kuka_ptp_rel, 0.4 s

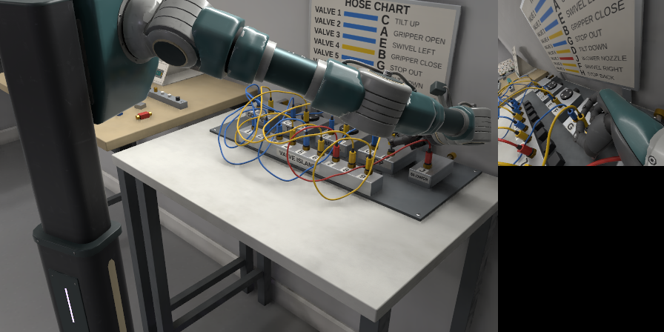R joints 33 67 -47 47 -30 74 143, 488 -449 78, -12 82 -56, 99 13 -2, 1, tips 18 36 106, 18 58 108, 7 45 62, -10 43 56, -22 42 51. Torso joints 762. Base. Camera -656 -643 600, 79 39 -46, 43 -90 -2

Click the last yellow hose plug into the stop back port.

PTP_REL {A1 -0.02, A2 0.22, A3 0.02, A4 0.32, A5 0.06, A6 -0.09, A7 0.17}
GRIP(0.0)
SET_index({index_x 0.0, index_y 1.0, index_z 0.6})
